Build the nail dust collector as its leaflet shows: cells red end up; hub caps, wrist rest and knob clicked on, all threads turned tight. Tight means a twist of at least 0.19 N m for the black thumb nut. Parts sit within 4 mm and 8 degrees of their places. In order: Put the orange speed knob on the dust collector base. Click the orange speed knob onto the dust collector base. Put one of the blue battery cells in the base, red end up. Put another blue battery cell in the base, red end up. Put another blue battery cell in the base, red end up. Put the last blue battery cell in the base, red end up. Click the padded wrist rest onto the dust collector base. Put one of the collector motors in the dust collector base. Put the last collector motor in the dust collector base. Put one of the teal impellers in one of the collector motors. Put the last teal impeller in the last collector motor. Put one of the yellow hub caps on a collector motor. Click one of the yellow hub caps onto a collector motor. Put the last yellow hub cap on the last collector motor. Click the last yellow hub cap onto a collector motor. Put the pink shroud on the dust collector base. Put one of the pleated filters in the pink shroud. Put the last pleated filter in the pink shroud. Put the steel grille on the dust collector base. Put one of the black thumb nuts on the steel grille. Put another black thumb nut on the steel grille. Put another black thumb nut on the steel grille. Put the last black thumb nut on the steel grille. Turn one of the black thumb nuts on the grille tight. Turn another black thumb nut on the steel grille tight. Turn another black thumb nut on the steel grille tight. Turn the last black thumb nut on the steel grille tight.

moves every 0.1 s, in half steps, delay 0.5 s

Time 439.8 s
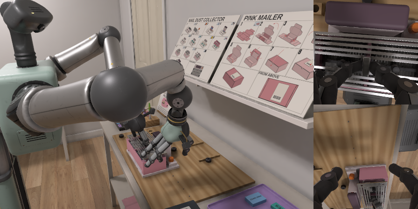C519 R509616434491597523407500463075t500453645i523602629m500545646r477602629e481535353 L480630492525594524540513409006t500513644i523411640m500490646r477422645e445520532

L492498498501502498500
L490500494503502499500
hold
L499498497
L499496502
L498496503
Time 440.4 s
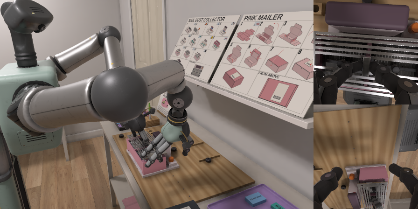C519 R509616434491597523407500463075t500453645i523602629m500545646r477602629e481535353 L480630492526594524540513409006t500513644i523411640m500490646r477422645e445520532

L495496504
L493496500
L495496497
L498496496
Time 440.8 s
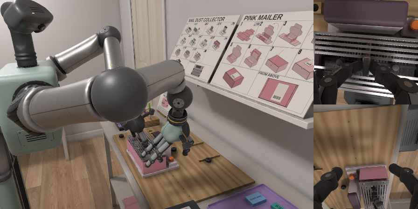C519 R509616434491597523407500463075t500453645i523602629m500545646r477602629e481535353 L480631491525593525539514409006t500513644i523411640m500490646r477422645e445521530

hold
L500496500
hold
L497496501
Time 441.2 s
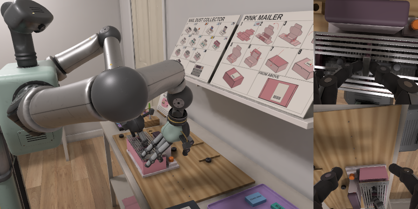C519 R509616434491597523407500463075t500453645i523602629m500545646r477602629e481535353 L479631491526593525539514409006t500513644i523411640m500490646r477422645e445520530

L496502502
L496506502
L497508501
L497508501
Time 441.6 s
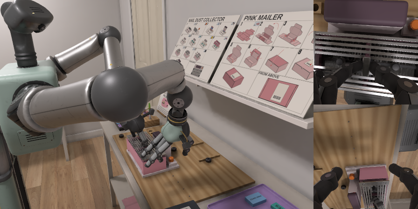C519 R509616434491597523407500463075t500453645i523602629m500545646r477602629e481535353 L479631491525593525539514409006t500513644i523411640m500490646r477422645e445521530

L497508501
hold
hold
hold
